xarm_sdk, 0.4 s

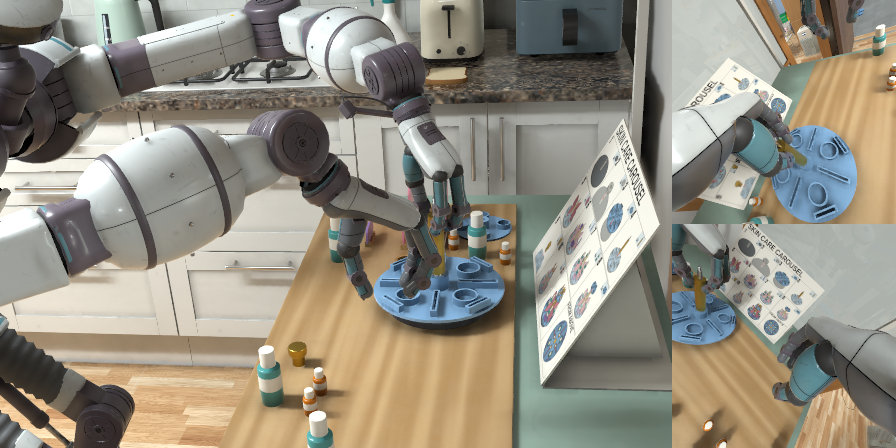R 802 -293 214, -1 0 -100, 95 30 -1, 38, tips 21 29 153, 34 87 155, 9 87 155. L 844 6 166, 0 1 -100, -70 72 1, 16, tips 23 -39 153, 34 -74 154, 9 -76 154. Base. Camera 963 -1377 821, -18 89 -42, 98 16 -8
right.set_servo_cartesian([802.5, -292.9, 214.1, -179.5, 0.0, 107.7])
right.set_gripper_position(269)
right.move_thumb(21.5, 28.7, 153.0)
right.move_index(33.8, 86.6, 154.6)
right.move_middle(9.5, 87.0, 154.8)
left.set_servo_cartesian([843.9, 5.8, 165.5, 179.4, 0.5, -135.8])
left.set_gripper_position(113)
left.move_thumb(23.1, -39.0, 152.9)
left.move_index(33.9, -74.2, 154.1)
left.move_middle(9.1, -76.4, 153.6)
base.move(0.0, 0.0, 0.0)

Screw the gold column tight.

right.set_servo_cartesian([802.3, -293.1, 213.1, -179.4, 0.0, 107.7])
right.move_thumb(21.6, 28.5, 153.0)
right.move_index(33.8, 86.4, 154.8)
left.set_servo_cartesian([845.8, 8.0, 167.6, 179.7, -0.1, -171.2])
left.set_gripper_position(6)
left.move_thumb(22.1, -57.0, 146.9)
left.move_index(32.5, -67.3, 152.2)
left.move_middle(8.8, -69.4, 150.6)
base.move(0.1, 0.1, 0.0)
